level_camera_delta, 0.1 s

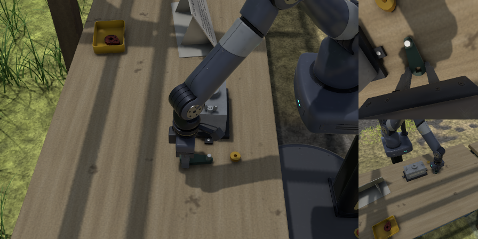R 8 945 694, -1 100 0, -7 0 -100, 35. Base. Camera 958, -1 75 66, 100 1 0

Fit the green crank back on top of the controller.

R500495500500500500465 B500500500
